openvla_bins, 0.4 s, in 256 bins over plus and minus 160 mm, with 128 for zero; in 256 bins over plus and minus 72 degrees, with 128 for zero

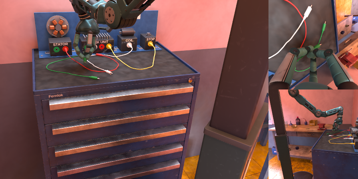R -201 -138 1082, -9 99 5, -55 -1 -83, 4, tips 0 -8 151, -10 -6 133, -10 6 151. Base. Camera 1418, 5 -88 -47

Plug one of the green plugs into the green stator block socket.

100 117 140 121 163 157 0 128 128 128 128 128 128 128 128 128 128 128 128
